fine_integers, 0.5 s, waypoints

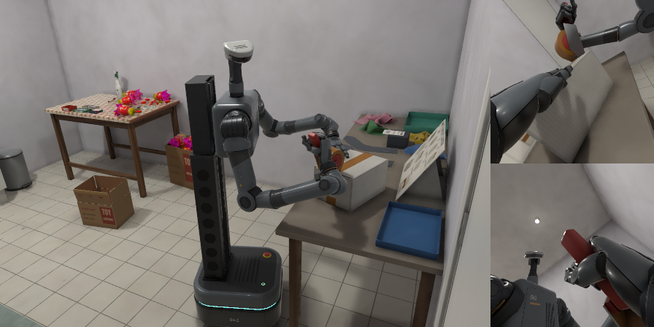R 345 -217 330, -78 57 25, 45 24 86, 0, tips 22 45 119, 24 37 78, 6 32 74, -12 26 70. L 487 59 98, 8 -45 -89, -15 88 -46, 28, tips 58 -103 74, 33 -143 97, 6 -153 102, -22 -144 98. Base. Camera 326 -1570 820, -15 90 -40, 99 14 -5
34544,-21662,33012,3432,-14318,-14460,0,2223,4464,11870,2389,3746,7801,560,3224,7443,-1175,2603,6965,48745,5880,9783,-2575,30023,-7237,2779,5814,-10334,7386,3330,-14254,9654,560,-15272,10159,-2181,-14374,9760,0,0,0

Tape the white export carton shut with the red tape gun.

32442,-22524,34575,3930,-14327,-14669,0,2072,5661,11496,2364,3474,7225,560,3251,7224,-1175,2629,6794,48597,6165,8493,-2572,30392,-6418,1342,5806,-10336,7388,3134,-13046,10866,560,-14286,11120,-2084,-13651,10405,2,-2,11
